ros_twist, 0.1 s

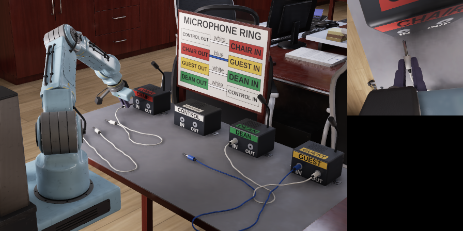R 631 405 40, 43 0 -90, -1 -100 0, 12. Base. Camera -639 -1116 814, 66 64 -39, 70 -71 1

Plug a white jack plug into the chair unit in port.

twist: {linear: {x: 0.014, y: -0.014, z: 0.010}, angular: {x: 0.00, y: 0.00, z: 0.00}}
gripper: {position: 0.000}
cmd_vel: {linear: {x: 0.000, y: 0.000}, angular: {z: 0.00}}
